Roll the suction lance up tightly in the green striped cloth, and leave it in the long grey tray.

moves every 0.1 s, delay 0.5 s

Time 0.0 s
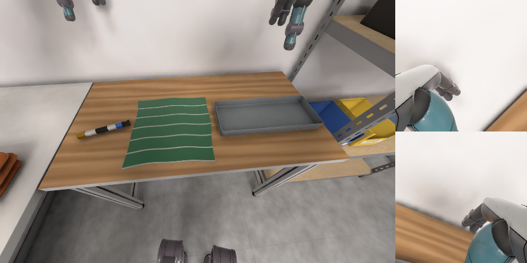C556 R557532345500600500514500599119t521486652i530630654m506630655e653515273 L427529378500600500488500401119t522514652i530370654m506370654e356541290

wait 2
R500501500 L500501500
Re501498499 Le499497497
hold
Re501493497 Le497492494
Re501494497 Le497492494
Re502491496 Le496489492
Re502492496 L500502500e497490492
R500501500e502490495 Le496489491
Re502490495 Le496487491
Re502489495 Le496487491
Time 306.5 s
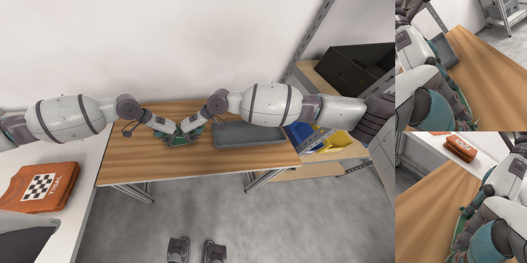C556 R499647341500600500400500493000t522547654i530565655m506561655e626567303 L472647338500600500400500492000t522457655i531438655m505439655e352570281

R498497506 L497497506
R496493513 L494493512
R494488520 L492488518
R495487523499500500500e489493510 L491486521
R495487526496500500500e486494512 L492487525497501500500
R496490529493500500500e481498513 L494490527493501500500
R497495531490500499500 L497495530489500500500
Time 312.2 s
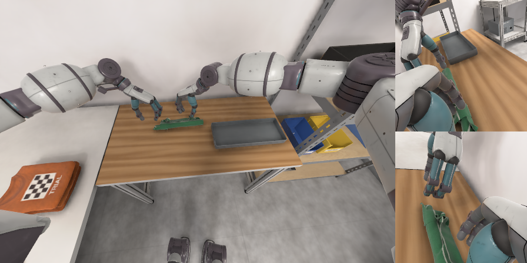C556 R491637375493597476419509558049t522523653i530593654m505593654e610551317 L443634364502597476400500492047t522476653i530408655m506408654e356568289

R483500485509531494500 L476495472509500500500
R482500486509530494500e466518511 L478494476508500500500
R486506489508523495500e467515511 L483497482506500500500
R491511494505515496500 L489498489
R498511498502507497500 L495500495501500500500
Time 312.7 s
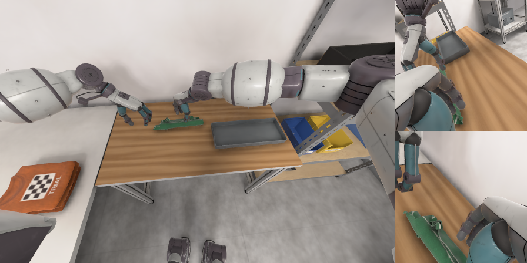C556 R486637370493599490448505585049t522523653i530593655m505593654e610552316 L433631353500599488400500492047t522476653i530408655m506408654e345559273

hold
R501501500
hold
L500500499
hold
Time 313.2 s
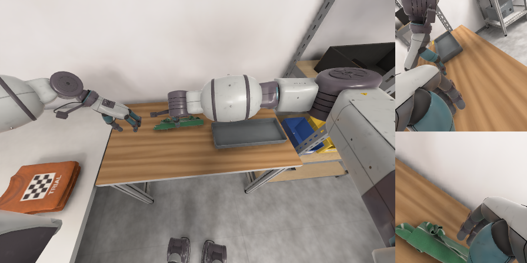C556 R480640365498600503485497599049t522523653i530593654m505593654e599561320 L425629344500600499400500492047t522476653i530408655m506408654e338548258

hold
hold
hold
hold
R501503495500501500500
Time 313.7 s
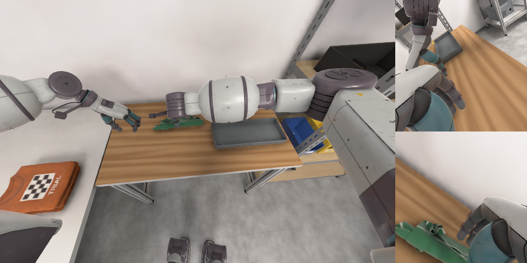C556 R480640365500600503485497599049t522523653i530593654m505593654e597562320 L424629344500600500400500492047t522476653i530408655m506408654e337547257

R502507491
R502511490
R502513494
R501512501
R500510507 L500500500
R499508510e496500501
R499508510
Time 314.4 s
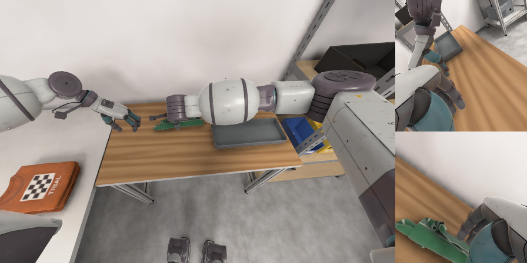C556 R480642363500600503486497599049t522523653i530593654m505593654e598563320 L424629344500600499400500492047t522476653i530408655m506408654e337547257

R499507510500501500500
R499509509
R500509509
R500508507
R500505504
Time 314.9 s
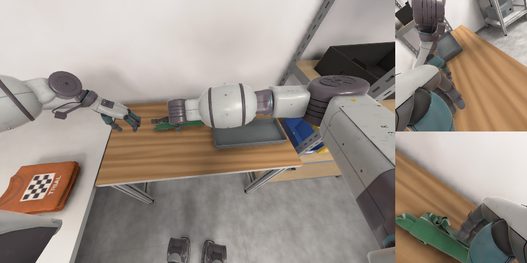C556 R481647365500600503486497599049t522523653i530593654m505593654e597566319 L424629344500600499400500492047t522476653i530408655m506408654e337547257

hold
hold
hold
hold
hold
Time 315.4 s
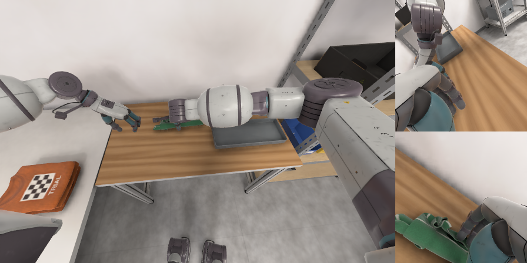C556 R480651369500600503487497599049t522523653i530593654m505593654e595568319 L424629344500600499400500492047t522476653i530408655m506408654e337547257

R500499500
hold
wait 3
R500503501
R500506502
R500508502
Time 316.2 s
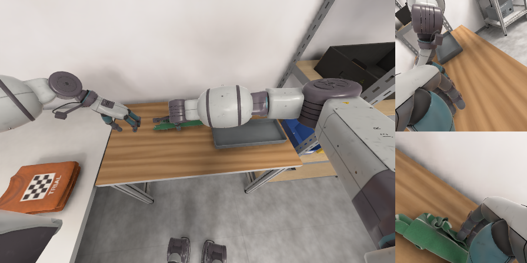C556 R480651369500600503487497599049t522523653i530593654m505593654e595568319 L424629344500600499400500492047t522476653i530408655m506408654e337547257

R500507501
R500508500 L500500500
R500508500500500500500
hold
R501507501t501501500i500499500m500499500
Rt501505500i500495500m500495500
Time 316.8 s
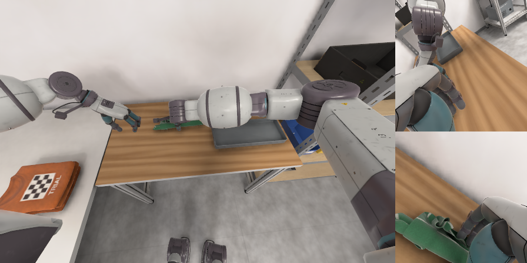C556 R480653370500600503487497599050t521522653i530593654m505593654e595569319 L424629344500600500400500492047t522476653i530408655m506408654e337547257

R501507501t501505500
R501507502i500496500m500495500
Ri500495500m500495500
R501507503m500495500
Rt501506500i500495500m500495500
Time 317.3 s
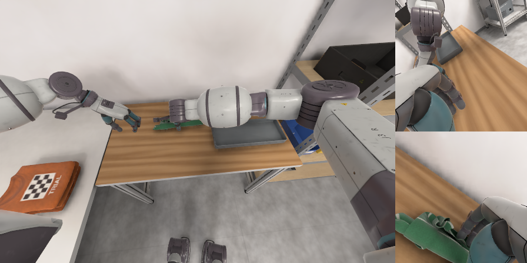C556 R480653370499600502486498599049t521523653i530592654m505593654e595569319 L424629344500600500400500492047t522476653i530408655m506408654e337547257

R501507503i500495500m500495500
R500507503t501507500i500495500m500495500
R500507503t501508500i500495500m500495500
R501507503i500495500m500495500
R501507503t501510499i500495500m500495500
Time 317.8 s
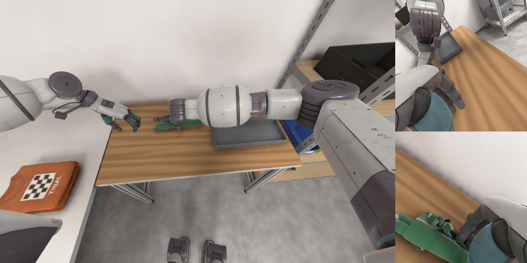C556 R480653370499600501486498599042t521522653i530585655m506584654e595569320 L424629344500600500400500492047t522476653i530408655m506408654e337547257

R501507503t501511499i500495500m500495500
R501507503i500495500m500495500
Rt501510500i500495500m500495500
Ri500494500m500495500
Rt500510500i500494500m500495500
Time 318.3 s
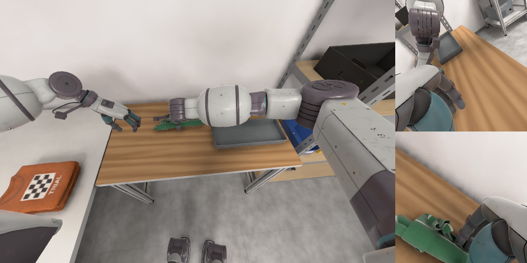C556 R480653371499600501486499599036t521521654i530578655m506577654e594569320 L424629344500600500400500492047t522476653i530408655m506408654e337547257

Rt500512499i500494500m500495500
Rt500513499i500493500m500494500
Rt500514499i500492499m500493500
R501508501t501511499i500494499m500497499
Rt501523496i499488496m501493497
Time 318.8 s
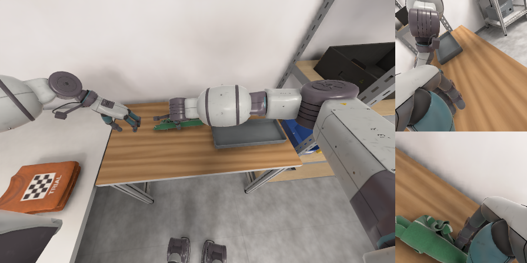C556 R480653371499600502486498599024t521526654i530570655m505570655e594569320 L424629344500600500400500492047t522476653i530408655m506408654e337547257

Rt503534492i498482493m501490495
Rt504542488i498477490m501487494
hold
hold
hold
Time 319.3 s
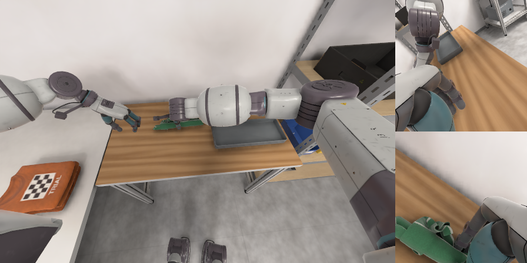C556 R480652372499600502487498599020t521525655i530566656m505566656e594569320 L424629344500600500400500492047t522476653i530408655m506408654e337547257

hold
hold
R501500500m502487494
R501493499
R501488499
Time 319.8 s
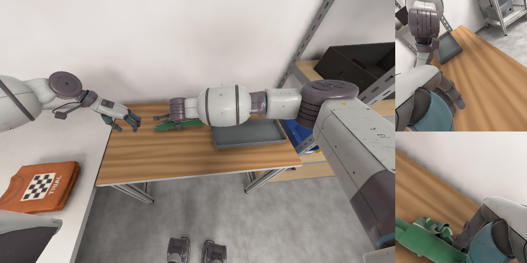C556 R480652371499600502487498599019t521526655i532564656m504566656e594569320 L424629344500600500400500492047t522476653i530408655m506408654e337547257

R500487498
R500491499
hold
hold
R500501500
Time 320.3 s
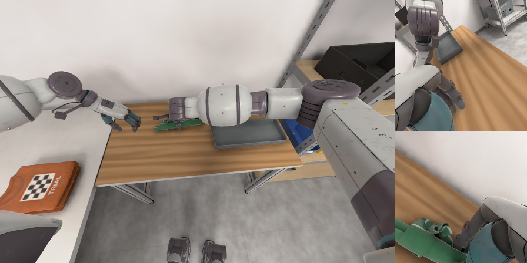C556 R480651371499600502487498599019t521526655i532565656m505566656e595569319 L425629344500600499400500492047t522476653i530408655m506408654e337547256

hold
hold
hold
hold
hold
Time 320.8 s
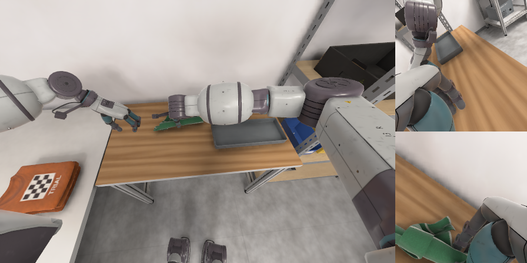C556 R480648371500600503487497599018t520526655i532565656m505566656e595568319 L424629344500600500400500492047t522476653i530408655m506408654e337547257

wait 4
R500492497e501492501
R500483494e503488502
R501469491e506482503
R502462486e508480502
R504452483e511474501
R508453480e515474499
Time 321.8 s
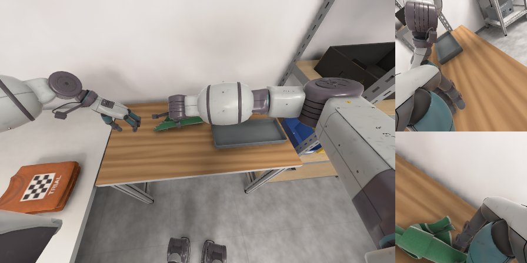C556 R480648371500600503487497599018t520526655i532565656m505566656e595568319 L424629344500600499400500492047t522476653i530408655m506408654e337547257

R520461477e524477495
R531470475e533481489
R541482475e542487482
R546492475e545492478
R549499475e547496474
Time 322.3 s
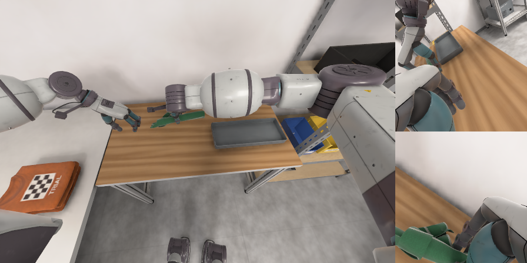C556 R481630364499600504487496599018t520526655i532565656m505566656e599559320 L425629344500600500400500492047t522476653i530408655m506408654e337547257

R549501476e547496471
R549501477e547495467
R549502476e546496464
R549501476e545496461
R549501476e544496458
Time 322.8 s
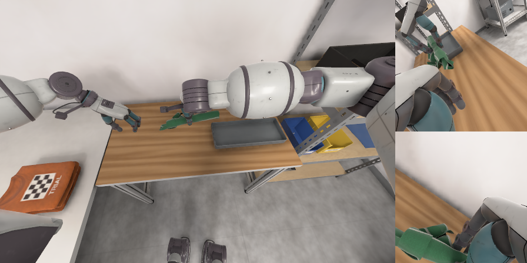C556 R499620352499600504487496599019t520526655i532565656m505566657e616551313 L424629344500600499400500492047t522476653i530408655m506408654e337547257

R549501477e543494454
R549502477e542494450
R549502479e540493447
R550503482e537494444
R551504487499501500500e532493443
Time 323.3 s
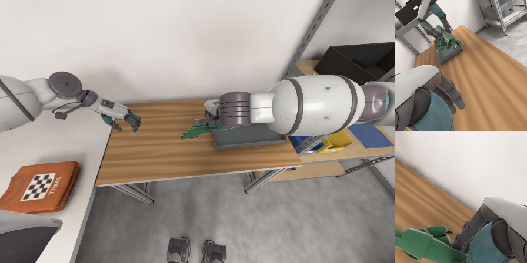C556 R524620340499600503487496599019t520526655i532565656m505566657e640549296 L424629344500600500400500492047t522476653i530408655m506408654e337547257

R552505493498502499500e529494444
R550507497498502499500e523494449
R545507501498502500500e518495455
R534505502498502500500e512495468
R523503502e506497480
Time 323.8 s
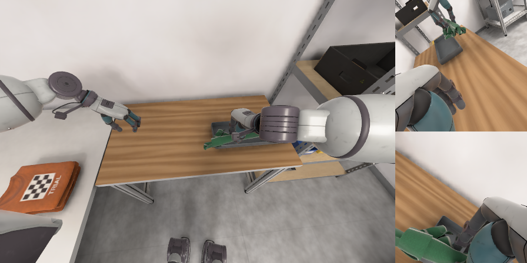C556 R549621329499600503487497599019t520526655i532565656m505566657e660547270 L424629344500600500400500492047t522476653i530408655m506408654e337547257

R511502501e503500490
Re501499497
hold
hold
R500500500
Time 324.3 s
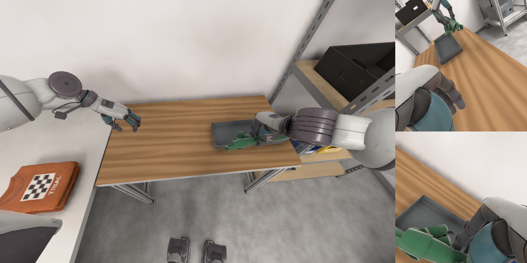C556 R570624328500600500490500599019t520526655i532565656m505566657e671544246 L424629344500600500400500492047t522476653i530408655m506408654e337547257

hold
hold
hold
hold
hold
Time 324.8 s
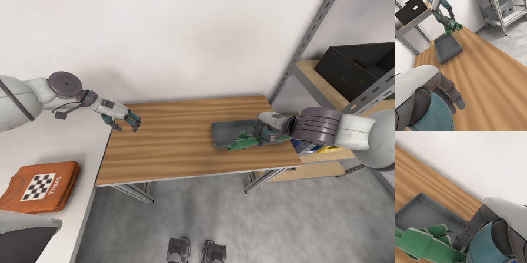C556 R572625328500600500490500600019t520526655i532565656m505566657e672543243 L425629344500600499400500492047t522476653i530408655m506408654e337547257

hold
hold
hold
hold
hold
hold
